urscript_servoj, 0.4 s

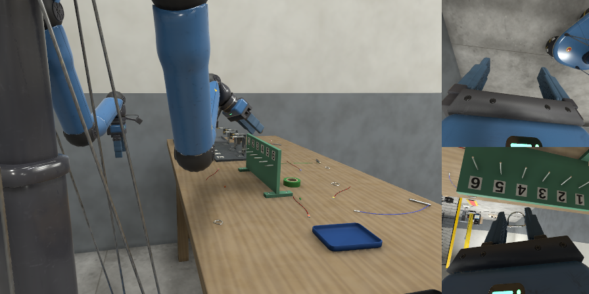R joints -23 15 112 -44 -100 31, 573 -174 210, 53 -52 -67, 53 82 -22, 37. L joints 27 20 92 2 -110 101, 508 423 73, 4 -1 -100, -80 -60 -3, 94. Torso joints 725. Base. Camera -399 -563 363, 86 47 -21, 48 -88 1
servoj([-0.3986, 0.2658, 1.9507, -0.7716, -1.7480, 0.5496]) # right
rq_move(155) # right
servoj([0.4632, 0.3510, 1.6075, 0.0271, -1.9223, 1.7651]) # left
rq_move(0) # left
set_torso([0.725])
set_base([0.000, 0.000, 0.0000])

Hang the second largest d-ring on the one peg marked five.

servoj([-0.4406, 0.1208, 1.9144, -0.7063, -1.7383, 1.0430]) # right
rq_move(181) # right
servoj([0.4632, 0.3515, 1.6059, 0.0272, -1.9212, 1.7652]) # left
set_base([0.000, 0.000, 0.0003])
